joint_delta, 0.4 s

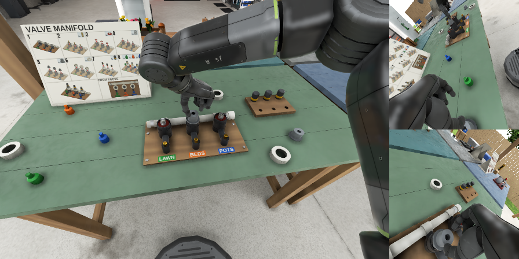R joints 129 6 -117 90 -84 96 -46, 509 -49 112, 1 0 -100, 50 -87 1, 22, tips 15 21 124, 15 69 126, 7 45 62, -10 43 56, -22 42 51. L joints 93 98 -77 91 124 -82 -65, 359 513 83, 0 0 -100, -54 84 0, 28, tips 15 -17 124, 15 -77 125, 6 -43 74, -10 -40 66, -22 -40 59. Torso joints 207. Base. Head -6 41. Camera 139 -4 440, 66 -8 -75, -10 -99 2

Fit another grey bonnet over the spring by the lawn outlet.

R553639466619503510517507t500496501i501508500m499499510r500498506l501498507 L476487475406515495409500t500499500i500500500m500500500r500500500l500500500 B500500500
